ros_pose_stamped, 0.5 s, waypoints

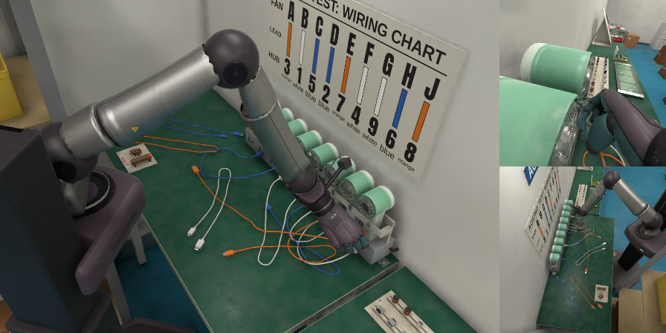R 268 -578 71, 34 -37 -87, -74 -67 0, 0, tips 18 39 107, 19 50 108, 7 43 71, -10 40 63, -21 39 57. Base. Camera -459 -473 901, 73 17 -66, 24 -97 1
pose: {position: {x: 0.2680, y: -0.5778, z: 0.0710}, orientation: {x: 0.883, y: -0.393, z: 0.237, w: 0.103}}
gripper: {position: 0.0000}
thumb: {thumb_x: 0.0176, thumb_y: 0.0388, thumb_z: 0.1071}
index: {index_x: 0.0193, index_y: 0.0499, index_z: 0.1083}
middle: {middle_x: 0.0067, middle_y: 0.0435, middle_z: 0.0707}
ring: {ring_x: -0.0096, ring_y: 0.0405, ring_z: 0.0629}
little: {little_x: -0.0209, little_y: 0.0390, little_z: 0.0566}
base: {forward: 0.0000, left: 0.0000, turn_left: 0.000}

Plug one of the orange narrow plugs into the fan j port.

pose: {position: {x: 0.2754, y: -0.5840, z: 0.0718}, orientation: {x: 0.883, y: -0.392, z: 0.238, w: 0.104}}
thumb: {thumb_x: 0.0205, thumb_y: 0.0574, thumb_z: 0.0944}
index: {index_x: 0.0232, index_y: 0.0331, index_z: 0.0945}
middle: {middle_x: 0.0068, middle_y: 0.0435, middle_z: 0.0649}
ring: {ring_x: -0.0104, ring_y: 0.0404, ring_z: 0.0573}
little: {little_x: -0.0205, little_y: 0.0396, little_z: 0.0525}
base: {forward: -0.0001, left: 0.0001, turn_left: 0.000}
